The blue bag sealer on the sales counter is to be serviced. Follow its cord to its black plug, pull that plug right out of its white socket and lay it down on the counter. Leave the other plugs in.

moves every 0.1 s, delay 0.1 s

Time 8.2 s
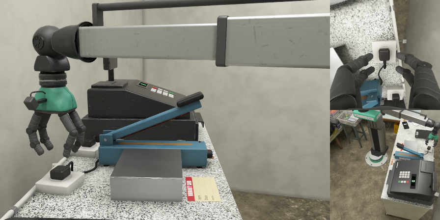C511 R435556418500600500403500524052t518466646i518534647m482534647r482466647e458495408

hold
R500502500
R500509500e500509500
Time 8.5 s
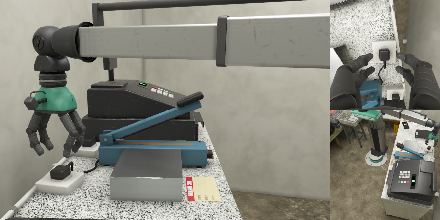C511 R435556418500600500403500524052t518466646i518534647m482534647r482466647e458495408

R500517500e500517500
R500524500e500521500
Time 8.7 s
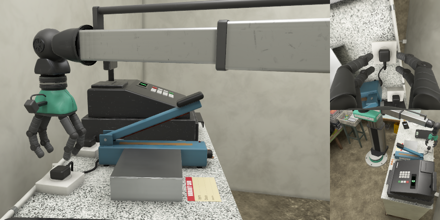C511 R435559418500600500403500524052t518466646i518534647m482534647r482466647e458497408

R500525500e500522500
R500524500e500521500
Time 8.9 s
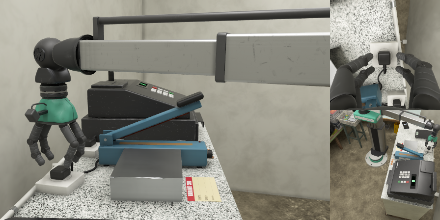C511 R435564418500600500403500524052t518466646i518534647m482534647r482466647e458501408

R500518500e500518500
R500509500e500509500
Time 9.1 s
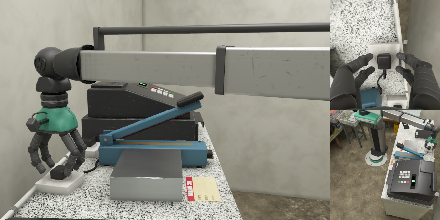C511 R435569418500600500403500524052t518466646i518534647m482534647r482466647e458506408

hold
hold
